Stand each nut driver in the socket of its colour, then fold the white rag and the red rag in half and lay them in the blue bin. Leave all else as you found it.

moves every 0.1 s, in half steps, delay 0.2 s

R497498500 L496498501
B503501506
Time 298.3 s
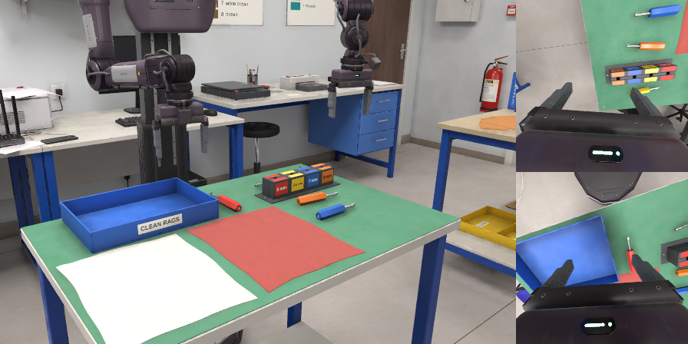C518 R453581537500600500590500544110e387536598 L569562579500600500410500456110e557465647

B511503521
B520506538
R504502499 B527508550
B528509553
L503500500 B525508546
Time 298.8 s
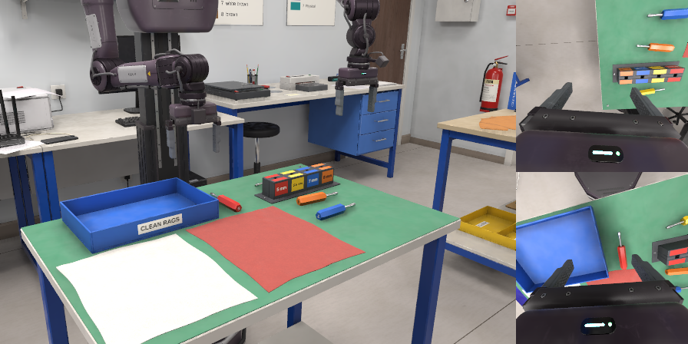C518 R469581535500600500585500553110e397536589 L579562589500600500415500447110e561465654

B516505531
B506502513
hold
hold
hold
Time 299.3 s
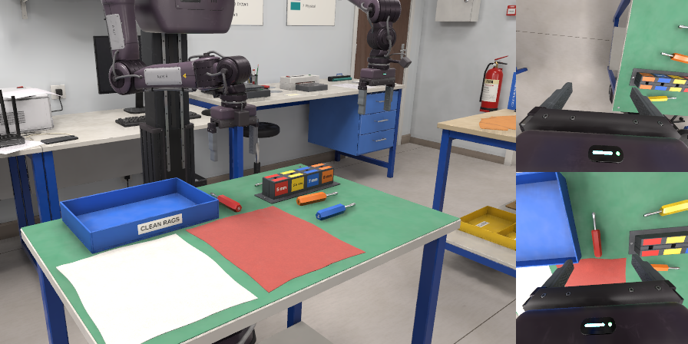C518 R486581534500600500579500561110e408536581 L590562599500600500421500439110e565465664

hold
hold
hold
hold
hold
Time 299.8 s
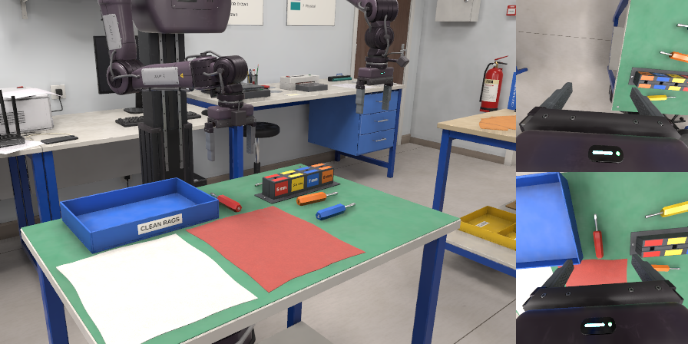C518 R486581534500600500579500561110e408536581 L590563599499600500421500439110e565465663

hold
R487490487494492499500 L495496496497504492496
R475478471486482497500 L495496489491508484486
R459462451476472497500 L491492484488514475500
R444452436468462495500e444498485 L486488480484518465475
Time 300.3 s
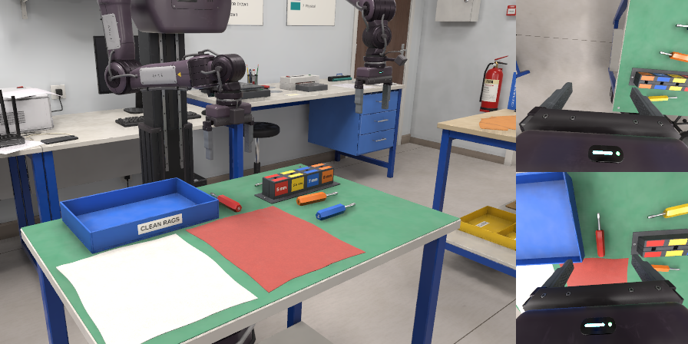C518 R483579531501600495575503566110e405536580 L590562598505600497419503441110e565465665

R435446430465456495500e436496491 L484486477480520460500
R433444427464456493500 L483484475479520459482
R438448426464456493500 L485484474479520459500
R439456425462454494500 L486486473477522460489
R440466427462454494500 L485484471477522460500
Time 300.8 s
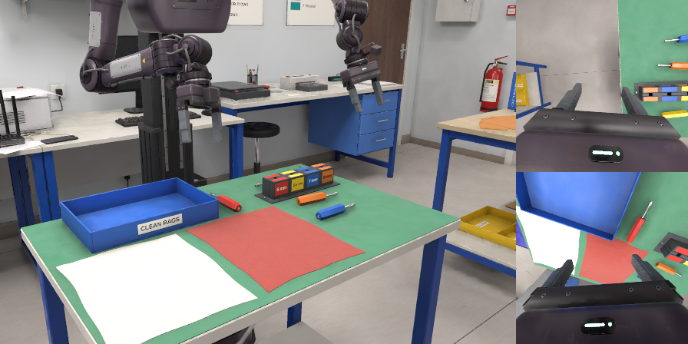C518 R467564512514593465544525586110e386535579 L586559591538589476414524454075e562465677

R441472429463456496500 L482482474480520460489
R444478436468460495500 L481482476481520462500
R450480445471464496500 L484484477482518466500
R460484455475472495500 L485484479482518466490
R472488466482480495500 L483484475484518465500
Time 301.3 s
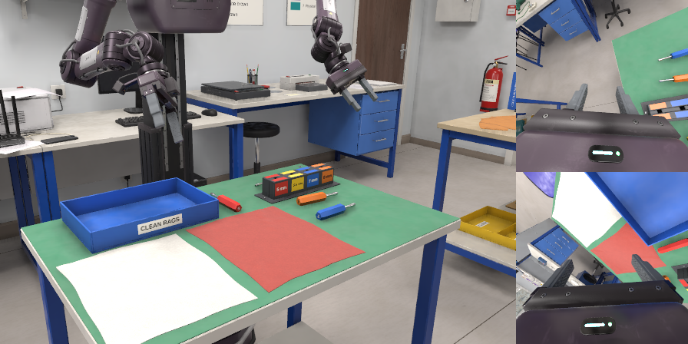C518 R452557494536577447510553584110e371530584 L582555584559565452419546464053e559468685

R480490477488486496500 L482486474488518465495
R488494489493492500500 L473492460503518462500e514544442
L462498444518518459500e516552414
L450508427537516458500e516548385
L446514414551514458500e508540363
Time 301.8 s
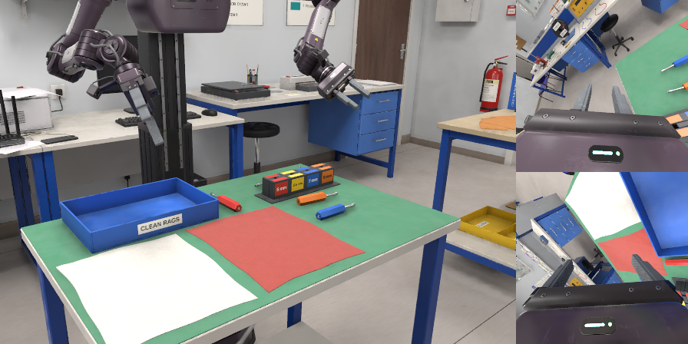C518 R447555488543571444501561579110e365527584 L575552574567543440433571477038e562478672

L442516409558512461500e497532357
L441516410558512461500
L441514414557512463500
L446514421555512470500
L455518431546510490500
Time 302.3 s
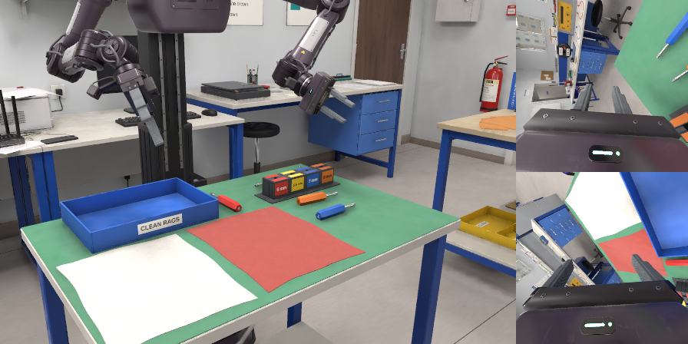C518 R447555488543571444501561579110e365527584 L560557549577544454466590527038e559487636

L466522443539506507500
L483524461531504520500
L491522470524502527500
L494522470521500531500
L491522465525500536500
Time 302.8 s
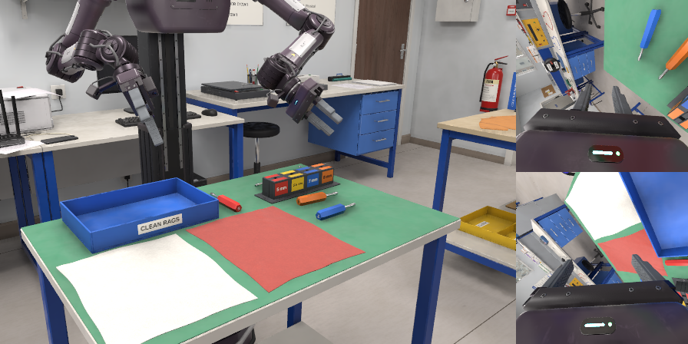C518 R447555488543571444501561579110e365527584 L552563534571563468463572559038e545509634

L490524464526500538500
L487524463526500538500
L487522463526500538500
L486520466525500536500
L486516473521500531500
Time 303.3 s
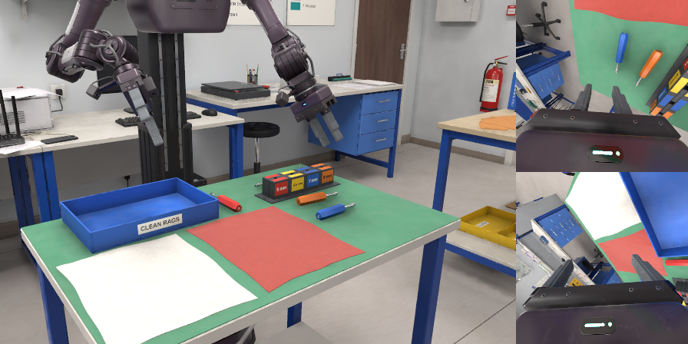C518 R447555488543571444502561579110e365527584 L549571524543589488443537574038e521521621

L489510481516500523500
L493504490509500513500
L499498498
L502496503500500500500
hold
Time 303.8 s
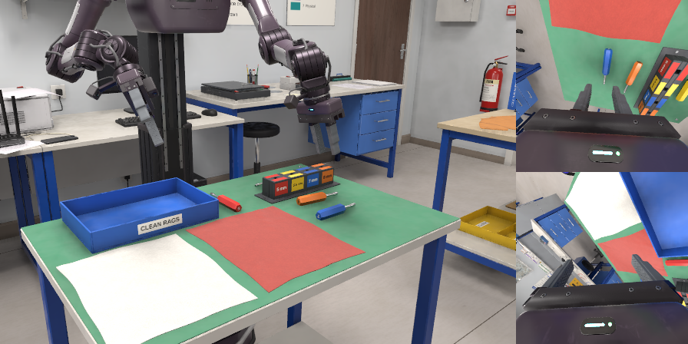C518 R447555488543571444501561579110e365527584 L546574518526597501439516578038e515515607

hold
hold
hold
L501496504
L502496506
hold
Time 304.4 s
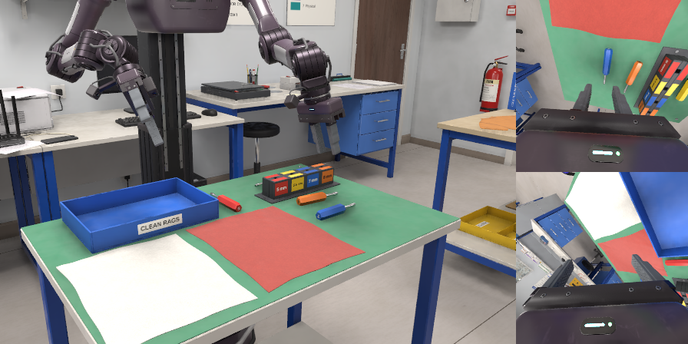C518 R447555488543571444502561579110e365527584 L546574518526597501439516578038e515515607

hold
hold
R501502502 L499502503
R501514502e505518497 L499514503e499512496
R499528503e505536497 L499530503e499530496
R501542504e503544498 L501542504e499540496
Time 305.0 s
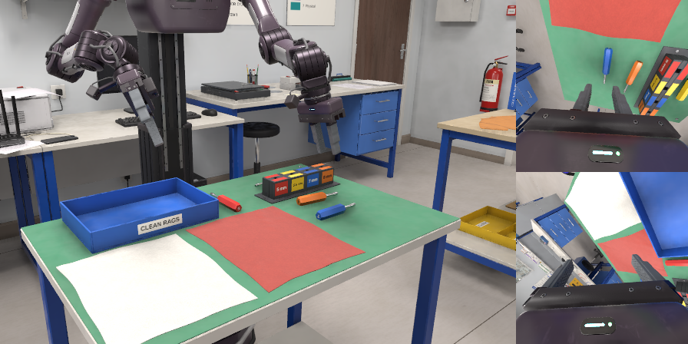C518 R447557488543571444501561579110e365528584 L546575519526597500439516578038e515516608

R502550503e500542500 L499550503e499538496
R499546503e501540497 L499546503e499536496
R499540503e501540497 L499538503e499536496
R499538503e502540496 L499536503e499536496
R501536504e502542496 L501536504e502536496
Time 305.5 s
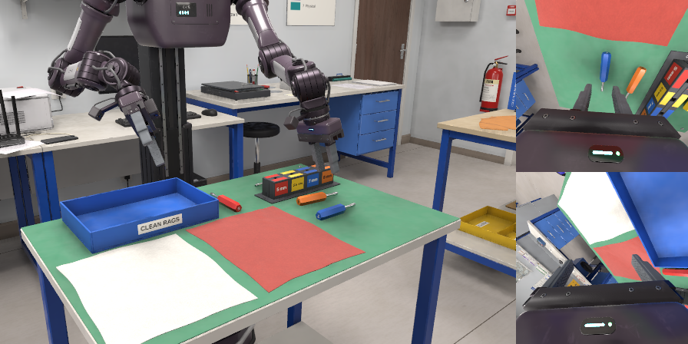C518 R447569488543571444502561579110e365539584 L546588519526597501439516578038e515528607

R499534503e504542495 L501536504e502536496
R499532503e504542495 L501532504e499536496
R499522503e505540494 L499522503e499534496
hold
hold
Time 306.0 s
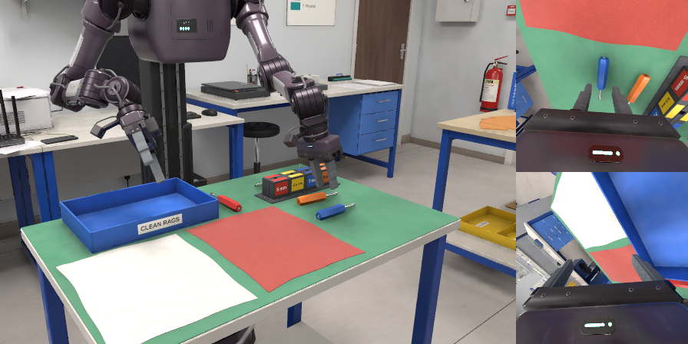C518 R447579488543571444501561579110e365550584 L546597519526597501439516578038e515539608

hold
hold
hold
L502510503
L505522504
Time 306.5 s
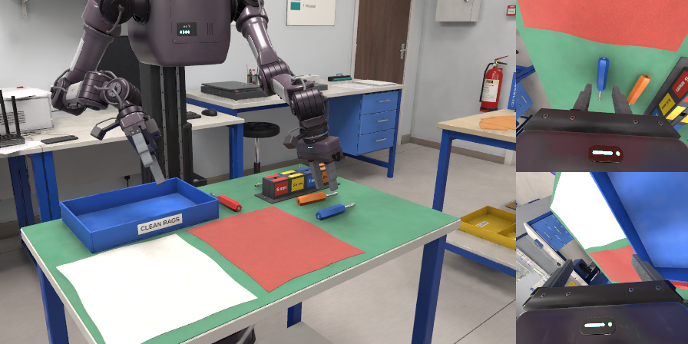C518 R447579488543571444501561579110e365551584 L546597519526597501439516578038e515539608

L509540506
L512552504500502500500
L511552502
L508544502
L507530503
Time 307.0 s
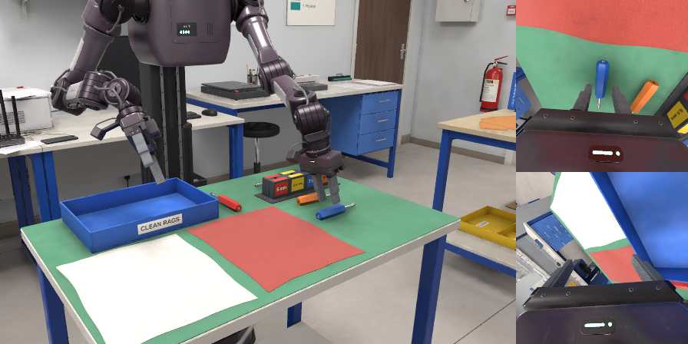C518 R447579488543571444501561579110e365551584 L549608519526597501439515578038e515537605

L504516502
hold
hold
L501498504500500500462
hold
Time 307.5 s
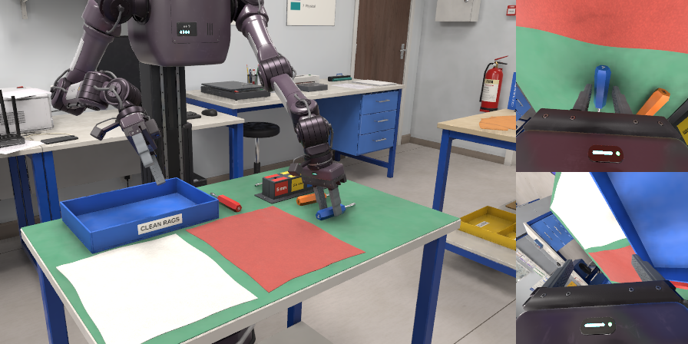C518 R447579488543571444501561579110e365551584 L550613519526597501440516578038e515535603

hold
hold
hold
hold
hold
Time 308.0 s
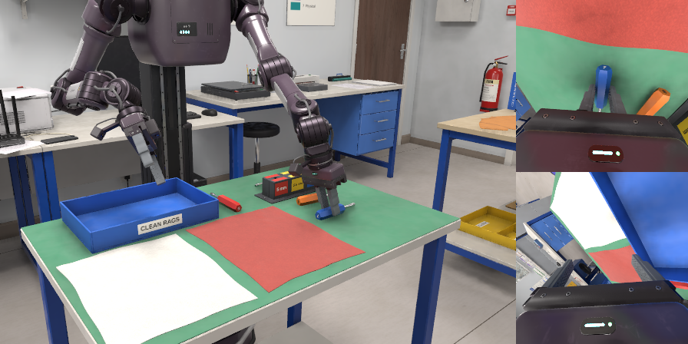C518 R447579488543571444501561579110e365551584 L550614519526597501440515578024e515535603

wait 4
L499496506
hold
hold
hold
L498484504
L496468508498500501500
L495452513493496500500
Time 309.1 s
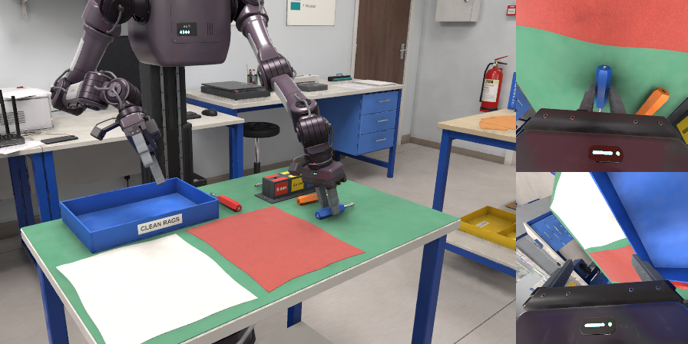C518 R447579488543571444501561579110e365551584 L550612519526597501440515578024e515536604

L495440521487494499500
L492442527474488498500
L494450533463482499500
L493456539456480499500
L493458539453478498500
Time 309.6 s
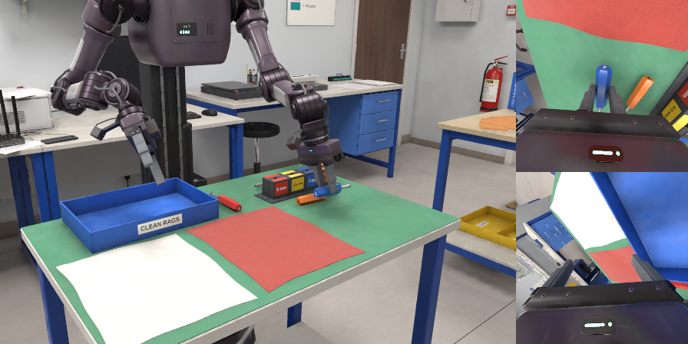C518 R447579488543571444501561579110e365551584 L548598524527595485433530568024e515549622

L494460541452478497500
L495458539450478498500
L495456539450478498500
L494456541450476498500
L494456541450478498500e500496592
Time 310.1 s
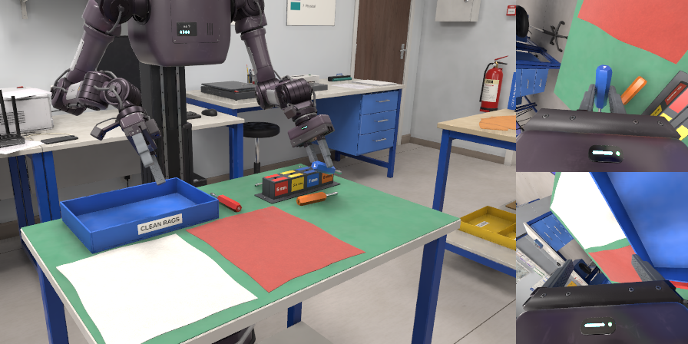C518 R447579488543571444501561579110e365551584 L546586535536579450423555533024e512557651

L495454542452478497500e494492584
L493456546451478499500
L492460552452480504500
L487470567453486513500
L484478579454492524500
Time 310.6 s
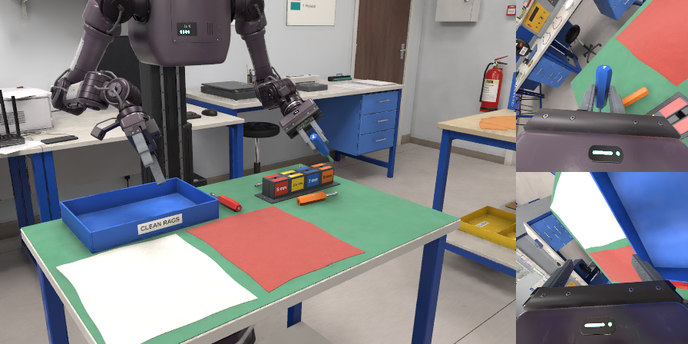C518 R447579488543571444501561579110e365551584 L544575547548550428420559489024e509554675

L477488591453498534500e493434624
L474494597455504540500
L474498593456506542500
L475498580459506540500
L485504549470504530500
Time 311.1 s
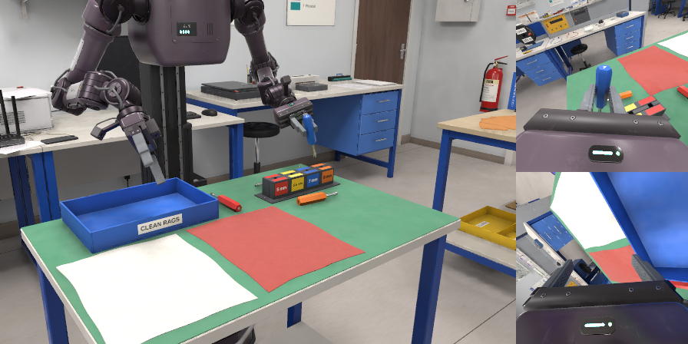C518 R447579488543571444501561579110e366551584 L538572572536530412407521469024e507535707

L497510514482502520500
L509518482490500510500
L513520462
L510514464
L504508478
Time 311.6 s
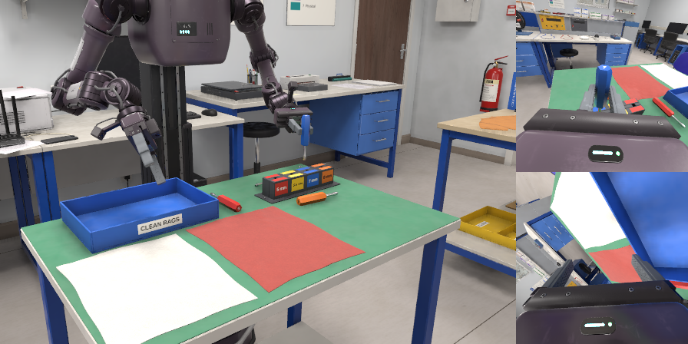C518 R447579488543571444501561579110e366551583 L538575573530520407405499469024e506534708

L502504492
hold
hold
hold
hold
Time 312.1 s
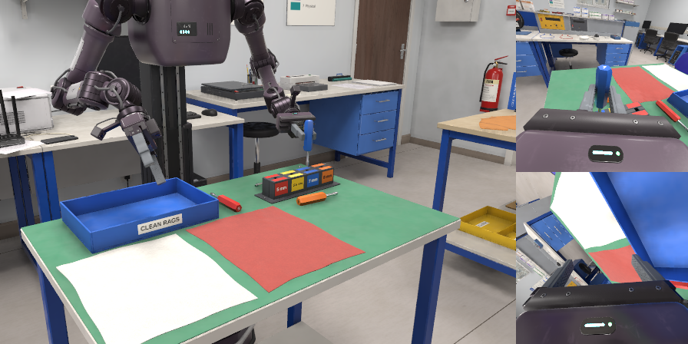C518 R447579488543571444501561579110e366551584 L539576570530521407405500469024e506537706

hold
L498500501
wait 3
L498502501
L499506498
L499514498
